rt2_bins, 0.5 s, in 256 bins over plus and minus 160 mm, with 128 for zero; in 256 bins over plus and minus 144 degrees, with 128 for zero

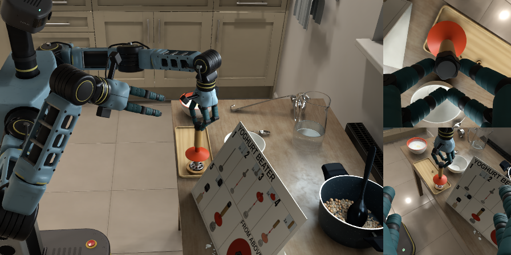R 370 -268 1215, 52 64 -57, 81 -57 11, 112, tips 19 -66 131, 19 66 131, -19 66 131, -19 -66 131. L 579 16 949, -1 -1 -100, -47 88 0, 23, tips 19 19 131, 19 -20 131, -19 -7 127, -19 7 126. Base. Camera 403 -1181 1778, 9 81 -58, 100 -9 3

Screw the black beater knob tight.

0 128 128 128 128 128 128 0 128 128 128 128 128 128 128 128 128 128 128 128 126 112 127 128 128 71 238 128 129 128 128 127 129 128 128 129 128 128 128 128 128 128
